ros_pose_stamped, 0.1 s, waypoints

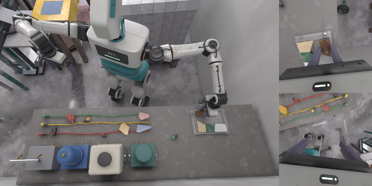R 330 -220 325, 0 0 -100, 0 -100 0, 128. L 158 658 51, 1 0 -100, -92 -39 -1, 40. Camera 621 348 1120, -37 -13 -92, -37 93 2
right_pose: {position: {x: 0.3298, y: -0.2196, z: 0.3251}, orientation: {x: -1.000, y: 0.000, z: 0.000, w: 0.000}}
right_gripper: {position: 0.1280}
left_pose: {position: {x: 0.1582, y: 0.6577, z: 0.0507}, orientation: {x: -0.834, y: 0.552, z: -0.002, w: 0.003}}
left_gripper: {position: 0.0403}

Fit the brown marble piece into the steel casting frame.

right_pose: {position: {x: 0.3299, y: -0.2197, z: 0.3251}, orientation: {x: -1.000, y: -0.002, z: 0.000, w: 0.000}}
left_pose: {position: {x: 0.1580, y: 0.6577, z: 0.0426}, orientation: {x: -0.834, y: 0.552, z: -0.001, w: 0.003}}
left_gripper: {position: 0.0304}
